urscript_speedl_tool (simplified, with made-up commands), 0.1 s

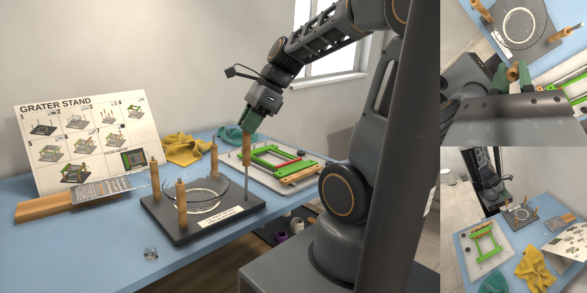R 63 213 689, -50 87 -8, -17 -1 99, 20. Base. Camera 1305, -1 36 93, 100 2 0

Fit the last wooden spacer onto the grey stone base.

speedl(in_tool([-0.104, 0.001, 0.177, 0.00, 0.00, 0.00]), a=5)
rq_move(255)
set_base([0.000, 0.000, 0.00])
